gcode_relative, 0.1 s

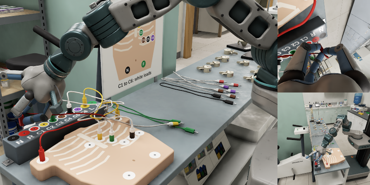R 702 314 120, 60 31 -74, 66 33 68, 125, tips 0 -26 161, 10 0 153, 0 118 143, -10 0 153. Base. Camera 35 651 459, 58 -72 -39, -78 -63 0

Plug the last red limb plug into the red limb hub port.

G91 G1 X-0.2 Y0.1 Z-3.4 A0.6 B-0.3 C0.0 S124.3
